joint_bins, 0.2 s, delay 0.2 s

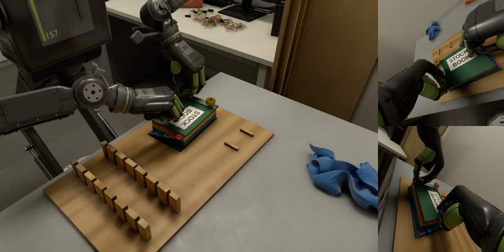R joints 72 39 -89 113 -135 27 -148, 461 35 861, 22 38 -90, 44 78 44, 0, tips 21 44 80, 17 50 125, 6 44 74, -10 40 67, -23 39 60. L joints 103 44 -110 133 52 -83 105, 412 145 873, 0 0 -100, -99 -16 0, 16, tips 19 -30 124, 24 -62 125, 5 -59 124, -10 -40 62, -21 -40 56. Torso joints 337. Base. Camera 870 -370 1314, -51 58 -64, 75 66 -1

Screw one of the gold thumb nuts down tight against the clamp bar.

128 128 128 128 128 128 128 0 128 128 128 127 128 128 128 128 128 128 128 128 128 128 128 129 139 127 126 131 152 93 0 127 129 128 128 129 128 128 128 128 128 127 127 128 127 127 128 128 128 128
